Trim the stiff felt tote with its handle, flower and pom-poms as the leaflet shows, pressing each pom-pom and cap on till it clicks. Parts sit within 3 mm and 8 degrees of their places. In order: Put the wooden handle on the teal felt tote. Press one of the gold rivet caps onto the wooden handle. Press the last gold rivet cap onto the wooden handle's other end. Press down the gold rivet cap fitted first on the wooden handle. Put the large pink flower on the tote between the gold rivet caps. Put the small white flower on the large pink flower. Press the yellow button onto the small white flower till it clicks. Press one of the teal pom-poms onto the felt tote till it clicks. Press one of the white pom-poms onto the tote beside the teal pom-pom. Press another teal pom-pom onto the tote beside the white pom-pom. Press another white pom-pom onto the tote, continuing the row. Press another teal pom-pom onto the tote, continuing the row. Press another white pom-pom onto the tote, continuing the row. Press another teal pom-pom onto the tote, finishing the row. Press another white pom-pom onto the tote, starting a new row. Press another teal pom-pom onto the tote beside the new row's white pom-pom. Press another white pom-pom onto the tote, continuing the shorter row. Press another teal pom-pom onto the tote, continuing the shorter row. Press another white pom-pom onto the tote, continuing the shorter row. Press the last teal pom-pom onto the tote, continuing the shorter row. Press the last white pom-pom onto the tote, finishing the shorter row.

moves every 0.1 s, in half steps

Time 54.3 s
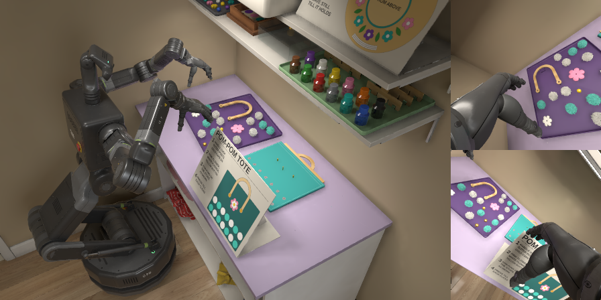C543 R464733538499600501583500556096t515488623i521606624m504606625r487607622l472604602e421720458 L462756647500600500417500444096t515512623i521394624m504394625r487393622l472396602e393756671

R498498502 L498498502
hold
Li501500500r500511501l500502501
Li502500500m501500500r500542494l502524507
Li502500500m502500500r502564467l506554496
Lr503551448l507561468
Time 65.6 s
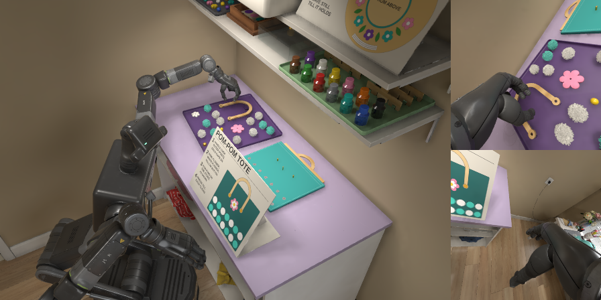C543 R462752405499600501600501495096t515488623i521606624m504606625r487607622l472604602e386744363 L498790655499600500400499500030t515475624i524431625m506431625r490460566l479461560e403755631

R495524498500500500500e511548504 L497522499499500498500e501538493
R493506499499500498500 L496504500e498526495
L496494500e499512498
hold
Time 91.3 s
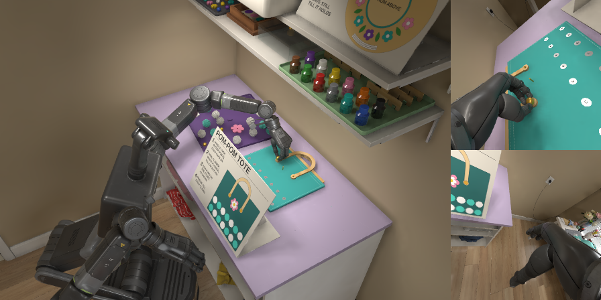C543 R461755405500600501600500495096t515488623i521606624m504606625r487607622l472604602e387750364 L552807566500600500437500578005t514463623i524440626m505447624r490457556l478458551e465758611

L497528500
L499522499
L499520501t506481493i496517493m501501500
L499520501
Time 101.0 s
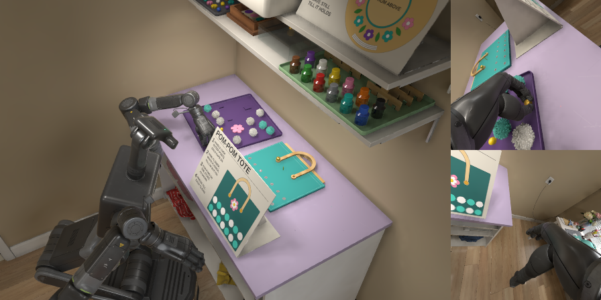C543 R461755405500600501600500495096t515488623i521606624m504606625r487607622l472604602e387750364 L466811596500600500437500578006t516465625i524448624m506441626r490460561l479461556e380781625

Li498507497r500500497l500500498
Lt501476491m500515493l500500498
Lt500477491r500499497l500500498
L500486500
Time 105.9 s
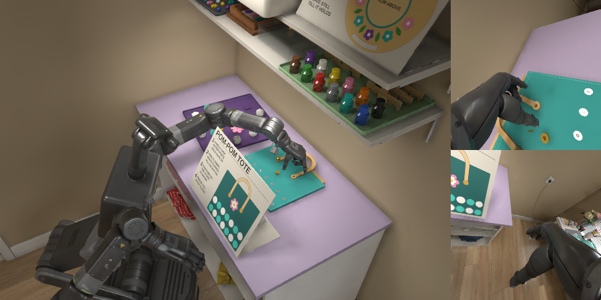C543 R461755405500600501600500495096t515488623i521606624m504606625r487607622l472604602e387750364 L565798538500600501402500520054t515500626i519402627m506460581r490460564l478460557e483768593

Lt501517496i495488496r500500502l500500502
Lm500498497r500500501
Lm500498497
hold
Lt500491502i499504501l501501501
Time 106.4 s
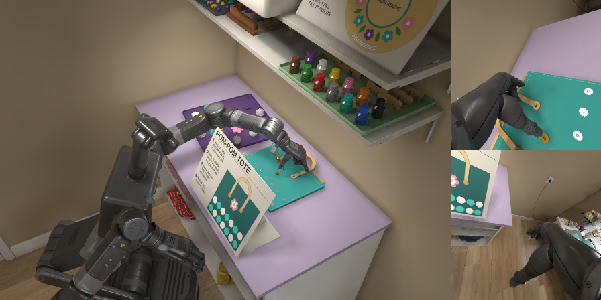C543 R461755405500600501600500495096t515488623i521606624m504606625r487607622l472604602e387750364 L565798538500600501402500520070t515512623i516397625m506457575r490460566l478460558e483768593

Lt500485502i499510501
Lt500485501i500511500
Lt500489500i500506499
Lt500491499
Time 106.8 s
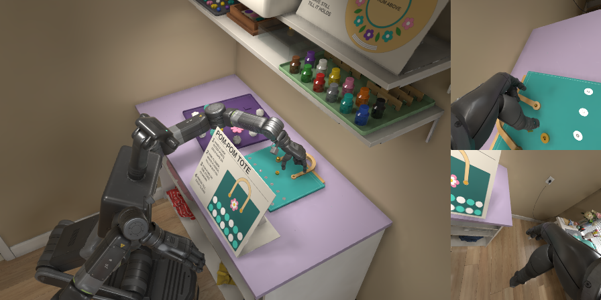C543 R461755405500600501600500495096t515488623i521606624m504606625r487607622l472604602e387750364 L565798538500600501402500520048t515496625i515411626m506456574r490460566l479461559e483768593

Lt500489500i500505499
Lt500488500i500511500
Lt500489500i500511500
Lt500491500i500511500
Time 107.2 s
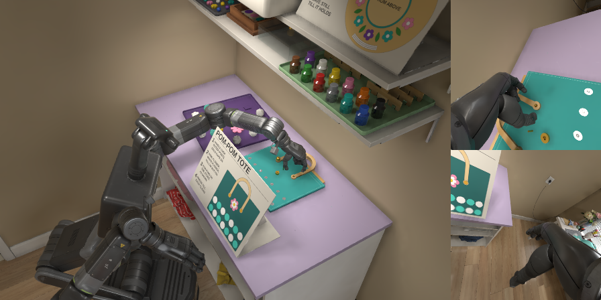C543 R461755405500600501600500495096t515488623i521606624m504606625r487607622l472604602e387750364 L565798538500600501402500520030t515483625i515420626m506456574r490460566l479461559e483768593

Lt500492500i500512500
Lt500501500i500503500
Lt501489497i501513497m500500498r500500498l500500499
Lt500498500i500504500m501500500r500500501l500500501
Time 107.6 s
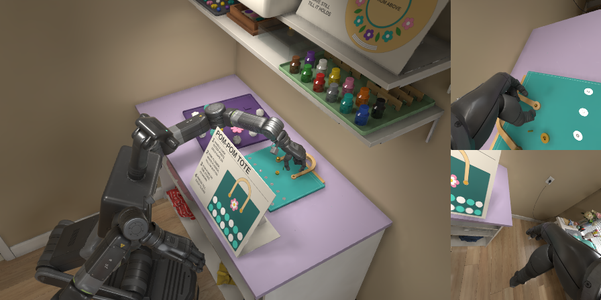C543 R461755405500600501600500495096t515488623i521606624m504606625r487607622l472604602e387750364 L565798538500600501402500520019t516477624i516429625m506456574r490460566l479461559e483768593

Lt499497500m500500501r500500501l500500501
Lt500496499i500505499m500500501r500499500l501500500
Lt500501500i499500500r500499500l501500500
Lt500501500r499500500
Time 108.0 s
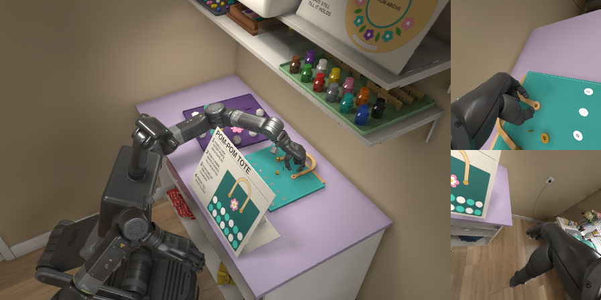C543 R461755405500600501600500495096t515488623i521606624m504606625r487607622l472604602e387750364 L565798538500600501402500520010t515471623i516436624m506457574r490459566l479461559e483768593

Lr500501500
Li500499500
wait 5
L498498504
hold
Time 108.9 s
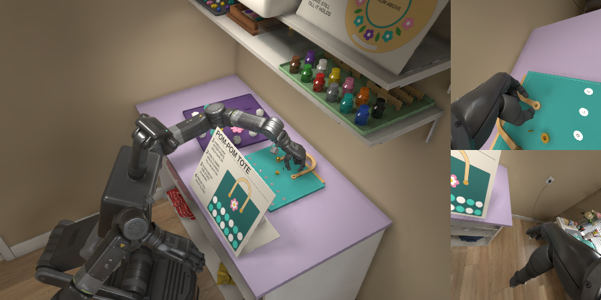C543 R461755405500600501600500495096t515488623i521606624m504606625r487607622l472604602e387750364 L565798538500600501402500520014t515474624i515433625m506457574r490460566l479461560e483768593

hold
hold
L493498498509496498500i500499500
L487498498519492497500
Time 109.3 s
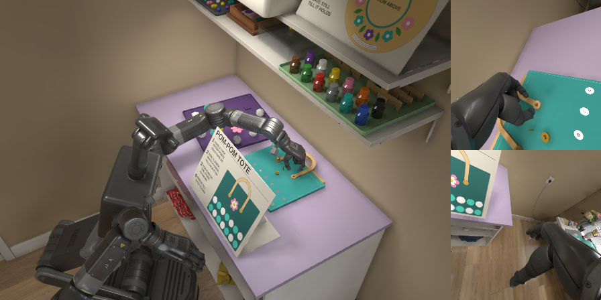C543 R461755405500600501600500495096t515488623i521606624m504606625r487607622l472604602e387750364 L565798539501600504402500518014t515474624i515433625m506457574r490460566l479461560e483768593

L482498495529488496500
L479498495534486496500
L476500495537484496500
L478498496537484496500
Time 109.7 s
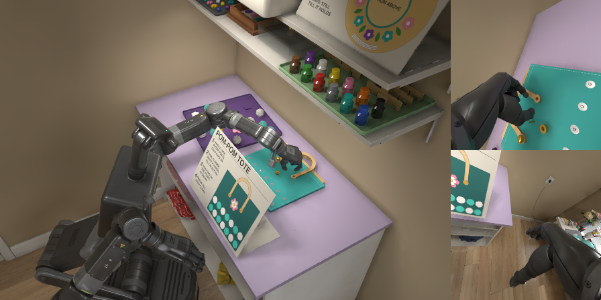C543 R461755405500600501600500495096t515488623i521606624m504606625r487607622l472604602e387750364 L561798538502596526400500508015t515474624i515432625m506457574r490460566l479461560e485764589

L475498496538484498500
L472496496537484499500
L463496498537484499500e512474460
L456496499535486500500
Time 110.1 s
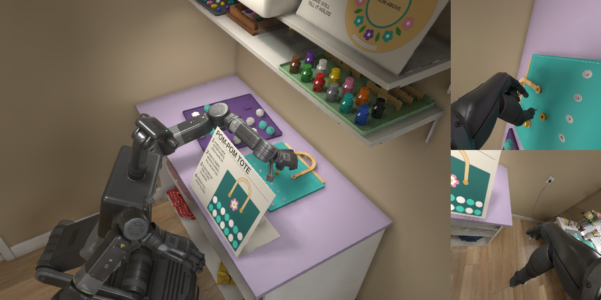C543 R461755404500600501600500495096t515488623i521606624m504606625r487607622l472604602e387750364 L555797539499587549400500497015t515474624i515432625m506457574r490460566l479461560e487760581

L456512502525490501500
L463534504514494501500
L480544513
L491542519
